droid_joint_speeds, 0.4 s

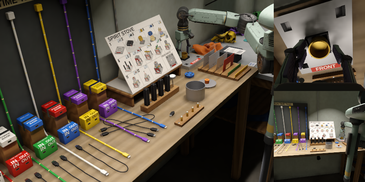R joints 42 102 -84 80 -79 98 -136, 808 -8 920, -1 0 -100, -8 -100 0, 64. Torso joints 618. Base. Camera -484 1326 1703, 70 -52 -49, -63 -78 -8

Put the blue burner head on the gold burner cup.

[0.13, 0.10, 0.15, 0.31, 0.14, 0.09, 0.07, 0.37, 0.000, 0.000, 0.000, 0.000]
